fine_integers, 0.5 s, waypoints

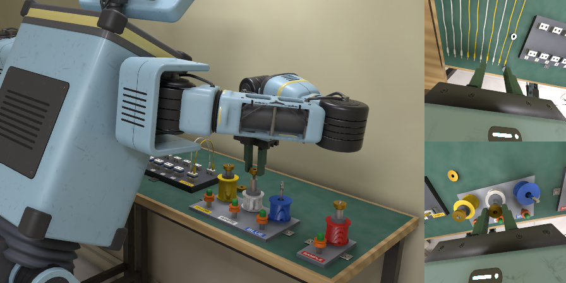R 388 -219 123, 4 0 -100, 1 -100 0, 29. L 360 365 161, -1 0 -100, 0 -100 0, 39. Base. Camera -641 -1011 605, 70 64 -30, 68 -73 3
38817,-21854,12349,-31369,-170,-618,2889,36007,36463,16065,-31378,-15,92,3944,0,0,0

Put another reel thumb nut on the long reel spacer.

38804,-21853,11592,-31370,-171,-620,0,36000,36465,16065,-31380,-16,61,3944,-3,-2,0
